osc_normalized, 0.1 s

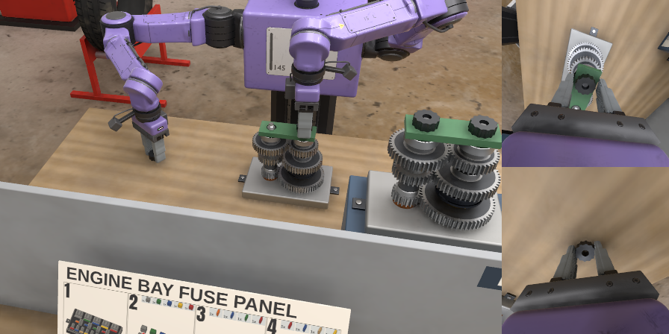R 427 -352 814, 0 0 -100, -59 -81 0, 35. L 478 42 991, 0 0 -100, 100 10 0, 44. Base. Camera 1388 95 1662, -74 -14 -66, -18 98 -1

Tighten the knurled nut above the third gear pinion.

[0.000, 0.000, 0.000, 0.000, 0.000, 0.000, 0.99, 0.000, 0.000, -0.002, 0.001, -0.003, 0.328, 0.06, 0.000, 0.000, 0.000]
